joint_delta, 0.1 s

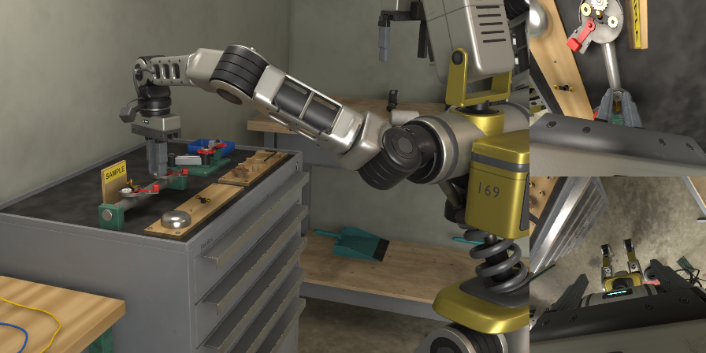R joints 157 18 -104 86 -27 104 -112, 276 -41 299, 0 0 -100, 0 -100 0, 110. L joints -41 132 25 66 128 -83 100, 485 464 67, 0 0 -100, 98 21 0, 16. Torso joints 361. Base. Camera -708 1017 453, 78 -55 -30, -57 -82 1

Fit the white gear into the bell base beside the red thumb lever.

R500500500499500500500500 L499500500501500501500515
